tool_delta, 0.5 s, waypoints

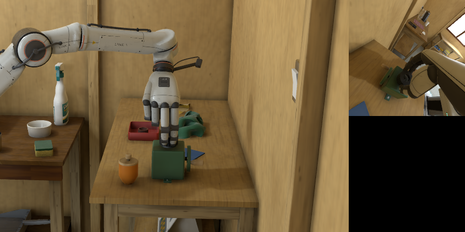R 1 600 1678, 0 100 0, 1 0 -100, 49, tips 21 31 177, 34 101 178, 8 101 178, -14 60 79, -31 59 72. Camera 726, 1 30 95, 100 -3 0

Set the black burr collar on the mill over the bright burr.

R500501498500500500506t500496500i500504500m500504500r500500500l501500500
